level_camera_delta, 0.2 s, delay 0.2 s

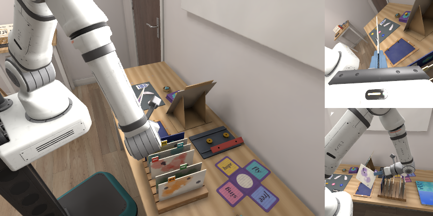R -95 436 497, -20 44 87, 89 46 -2, 2. Base. Camera 669, -1 62 78, 100 2 0

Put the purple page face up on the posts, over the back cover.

R493532528514540526498 B500500500
